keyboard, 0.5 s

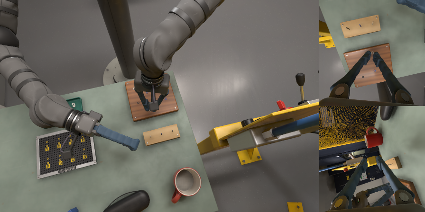R -72 550 73, 91 27 -33, -25 96 9, 30. L -20 609 215, -5 98 -19, -99 -3 12, 8. Camera 670, 2 94 34, 100 -2 0

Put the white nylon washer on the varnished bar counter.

L> a2 f24 w24 i8 q5 l1
